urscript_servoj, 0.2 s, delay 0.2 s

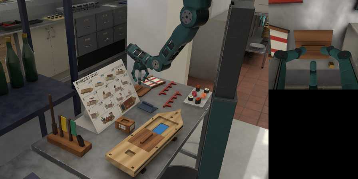R joints 32 26 72 -40 -105 -85, 412 -285 84, 0 0 -100, 70 71 0, 42, tips 0 -29 152, 26 15 152, -25 15 153. Torso joints 766. Base. Camera -15 1223 831, 26 -85 -46, -95 -31 2
servoj([0.5523, 0.4600, 1.2588, -0.7045, -1.8280, -1.4875])
rq_move(182)
set_thumb([0.000, -0.029, 0.152])
set_index([0.026, 0.015, 0.152])
set_middle([-0.025, 0.015, 0.153])
set_torso([0.766])
set_base([0.000, 0.000, 0.0000])

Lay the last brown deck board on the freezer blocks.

servoj([0.5526, 0.4623, 1.1605, -0.6907, -1.7535, -1.4234])
rq_move(191)
set_thumb([0.000, -0.026, 0.151])
set_index([0.023, 0.014, 0.151])
set_middle([-0.021, 0.013, 0.151])
set_base([0.000, 0.000, 0.0006])
